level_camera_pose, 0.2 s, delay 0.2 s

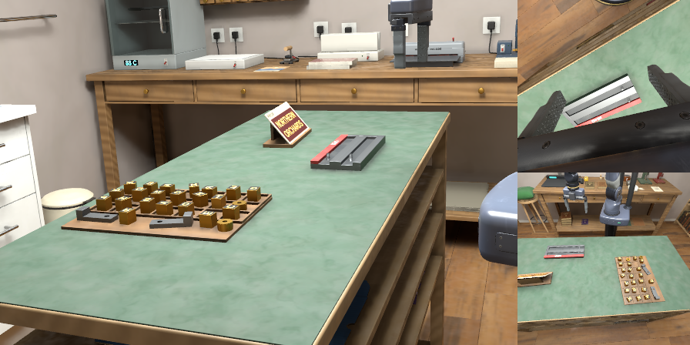R 304 146 1342, 0 100 0, -57 0 -82, 110. Base. Camera 1243, -2 26 96, 100 6 0
R576537586500600500443500418110 B500500500

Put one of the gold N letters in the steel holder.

B538485578
